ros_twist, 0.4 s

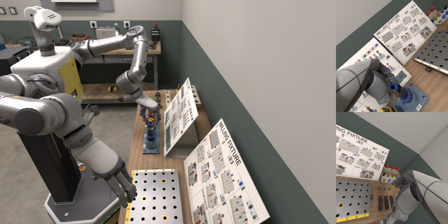R 413 -618 294, 0 0 -100, 81 -59 0, 104, tips 9 -10 133, 25 112 135, 7 113 135, -11 113 131. L 513 -178 166, 0 1 -100, -95 32 0, 17, tips 16 -33 134, 25 -66 136, 7 -68 135, -11 -60 132. Base. Camera 524 -953 735, 8 83 -55, 100 -10 0

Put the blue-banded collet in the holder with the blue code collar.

right_twist: {linear: {x: 0.000, y: 0.000, z: 0.000}, angular: {x: 0.00, y: 0.00, z: 0.00}}
right_gripper: {position: 0.104}
right_thumb: {thumb_x: 0.000, thumb_y: 0.000, thumb_z: 0.000}
right_index: {index_x: 0.000, index_y: 0.000, index_z: 0.000}
right_middle: {middle_x: 0.000, middle_y: 0.000, middle_z: 0.000}
right_ring: {ring_x: 0.000, ring_y: 0.000, ring_z: 0.000}
left_twist: {linear: {x: -0.001, y: 0.000, z: -0.015}, angular: {x: -0.01, y: 0.00, z: 0.00}}
left_gripper: {position: 0.002}
left_thumb: {thumb_x: 0.000, thumb_y: 0.000, thumb_z: 0.000}
left_index: {index_x: 0.000, index_y: 0.000, index_z: 0.000}
left_middle: {middle_x: 0.000, middle_y: 0.000, middle_z: 0.000}
left_ring: {ring_x: 0.000, ring_y: 0.000, ring_z: 0.000}
cmd_vel: {linear: {x: 0.000, y: 0.000}, angular: {z: 0.000}}
